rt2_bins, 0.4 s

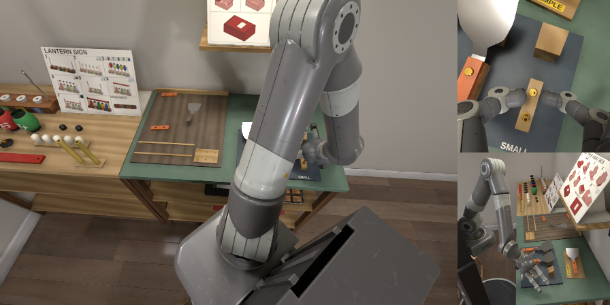R 170 -444 48, 43 -28 -86, -48 -88 5, 18, tips 0 -22 158, 30 124 157, 0 20 160, -30 125 157. Base. Head -40 56. Camera -5 111 771, 43 -36 -83, -64 -77 0

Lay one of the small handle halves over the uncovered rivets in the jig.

0 140 136 166 133 136 152 215 128 128 128 128 128 128 128 128 128 128 127 128 128 128 128 128 128
